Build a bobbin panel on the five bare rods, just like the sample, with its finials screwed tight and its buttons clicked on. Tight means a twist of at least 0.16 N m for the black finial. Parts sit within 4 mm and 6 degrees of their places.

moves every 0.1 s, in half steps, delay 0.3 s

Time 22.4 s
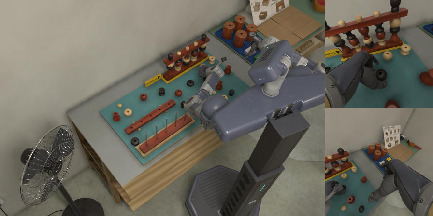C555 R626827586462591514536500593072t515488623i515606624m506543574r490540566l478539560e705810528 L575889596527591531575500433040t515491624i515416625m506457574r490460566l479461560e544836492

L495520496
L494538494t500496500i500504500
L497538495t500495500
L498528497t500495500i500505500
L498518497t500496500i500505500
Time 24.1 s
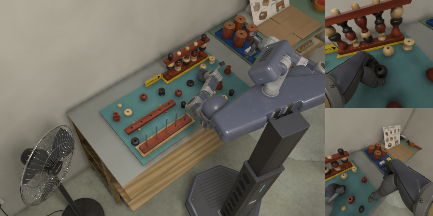C555 R626827586462591514536500593072t515488623i515606624m506543574r490540566l478539560e705810528 L574896595527591531574500433026t515483624i515426625m506456570r490460562l479460556e545837491

L450440425500532500500
L446450419500536500500m500500497r500499497l500499498
L446458416500536500500
L446462416499536498500e463520417
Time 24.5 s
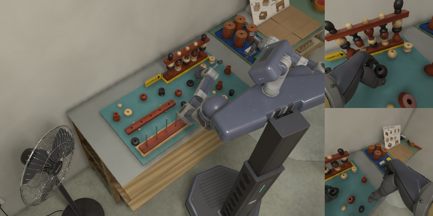C555 R626827586462591514536500593072t515488623i515606624m506543574r490540566l478539560e705810528 L565881581532591525560500420026t515483625i515426625m506456566r491460559l479460553e532843478

L446464416499538498500m500499498r499499499l500499498e469512422
L445464414500538500500e477508427
L445466414500538500500
L445466414498538501500r500498499
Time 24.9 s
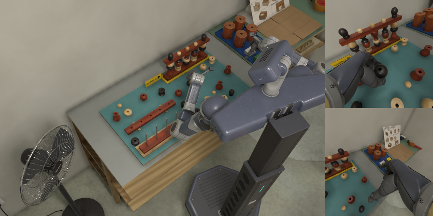C555 R626827586462591514536500593072t515488623i515606624m506543574r490540566l478539560e705810528 L553873563538591515536500407027t515483625i515426625m506456563r490459557l478458551e525848459

L445466414498540501500
L445466414499540498500
L445466414499538498500
L443466415499538498500e467482467
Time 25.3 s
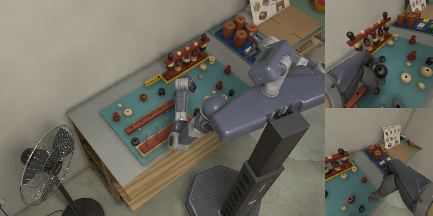C555 R626827586462591514536500593072t515488623i515606624m506543574r490540566l478539560e705810528 L543866546540592505512501401027t515483625i515426625m506455563r490457556l478458551e522849445

L442466413497538499500e461476468
L444464412498538501500e463476472
L445464414500538500500e463474476
L446466416499538498500e462470477
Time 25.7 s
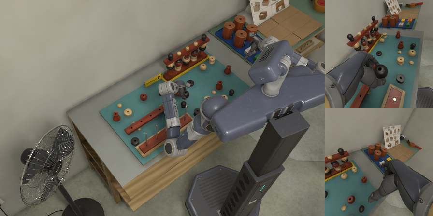C555 R626827586462591514536500593072t515488623i515606624m506543574r490540566l478539560e705809528 L529858524539592492480500402027t515483625i515426625m506455563r490457556l478458550e516846437

L445468414499538498500e461466475
L445468414497536499500e449450464
L447474417497536499500e441434452
L452482424499534498500e446428449
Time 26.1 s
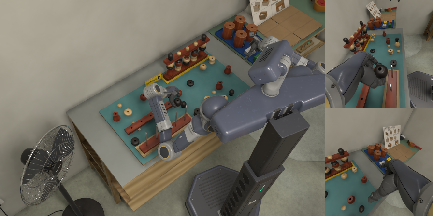C555 R626827586462591514536500593072t515488623i515606624m506543574r490540566l478539560e705809528 L518850505536592482453501412027t515483625i515426625m506455563r490457556l478458550e509840430

L463494443499524498500e462442460
L477506465500514500500e478460474
L491512482498508501500e488476484
L498512494e493486493
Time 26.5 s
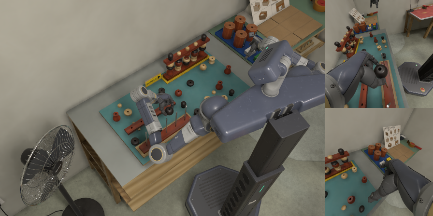C555 R626827586462591514536500593072t515488623i515606624m506543574r490540566l478539560e705810528 L509848492532591474436500423027t515483625i515426625m506455563r490457556l478458550e499827420

Le496494498
hold
hold
hold
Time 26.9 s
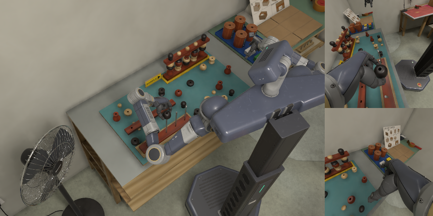C555 R626827586462592514536500593072t515488623i515606624m506543574r490540566l478539560e705809528 L507850490530591472433500425027t515483625i515426625m506455563r490457556l478458550e497823417

hold
L502500499t500486497i502514497
L503500501
hold
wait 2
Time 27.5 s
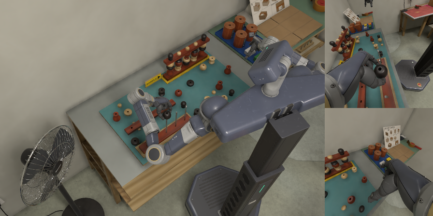C555 R626827586462592514536500593072t515488623i515606624m506543574r490540566l478539560e705810528 L507850490530591472433500425027t514483624i515427625m506455563r490457556l478458550e497824417

L502508499
L502520499
L500522500
L500522500
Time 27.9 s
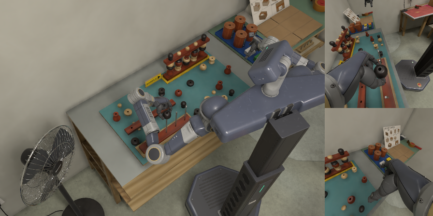C555 R626827586462592514536500593072t515488623i515606624m506543574r490540566l478539560e705810528 L508851490530591472433500425027t514483624i515427625m506455563r490457556l478458550e497824417

L502528499
L502538499
L501556497e512514500
L501576497e517520501
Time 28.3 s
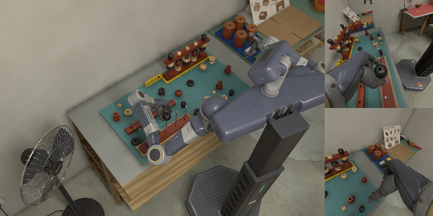C555 R626827586462592514536500593072t515488623i515606624m506543574r490540566l478539560e705810528 L508857490530591472433500425027t514483624i515427625m506455563r490457556l478458550e499826417

L501584497e519524504
L502586499e519524507
L500582500
L500574500
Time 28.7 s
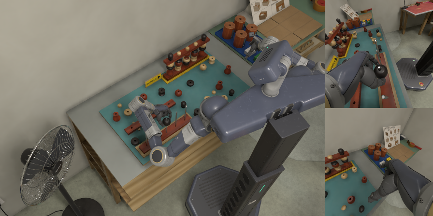C555 R626827586462592514536500593072t515488623i515606624m506543574r490540566l478539560e705809528 L508872490531591472433500425027t514483624i515427625m506455563r490457556l478458550e503831418

L502554499
L502534499t501490499i501510499
L502518499t500497500i500503500
L501508497t500501500i500499500
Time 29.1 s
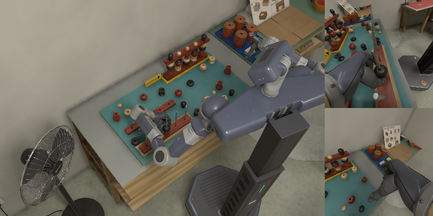C555 R626827586462592514536500593072t515488623i515606624m506543574r490540566l478539560e705810528 L507889490531591472433500425027t514483624i515427625m506455563r490457556l478458550e507835420

Lt500502500i500498500
Lt500503500i500497500
Lt500504500i500496500
Li500494500m500501505r500502504l500502504
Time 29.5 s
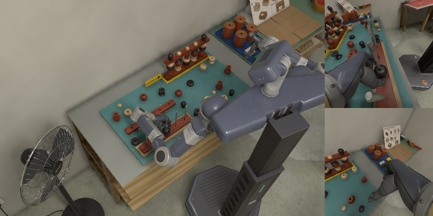C555 R626827586462591514536500593072t515488623i515606624m506543574r490540566l478539560e705810528 L507891490530591472433500425031t514485624i515424626m506455563r490457556l478458550e507836420

Lt501502500m500502507l500501503
Lm500501508r500502507l501502505
L494488506m500500506r500500504
L483472518t500499500i500501500m500499504r500500504l500500502
L488458541500502500500t500499500r500500502l500500502
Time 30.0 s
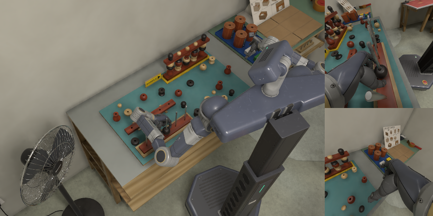C555 R626827586462592514536500593072t515488623i515606624m506543574r490540566l478539560e705810528 L507891490530591472433500425036t514488624i515418626m506457568r490459559l478460554e507836420

L508452564500506500500m500500501r500500502l500501502e461474551
L536462572500510500500m500500501r500500502l501501503e468480558
L560476571500514500500e483492563
L576488567500514500500r500501501e495500563
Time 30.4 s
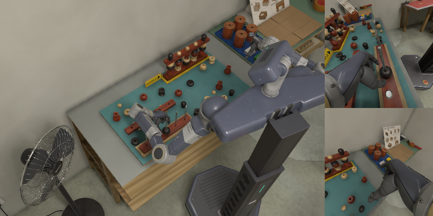C555 R626827586462592514536500593072t515488623i515606624m506543574r490540566l478539560e705809528 L506883499530591472432499427035t515488624i515419626m506456574r490459564l478461558e501832427

L582496561500514500500e501504561
L584502558502514499500e505504563
L586504557502514499500e509502566
L586504557502512499500e511500569
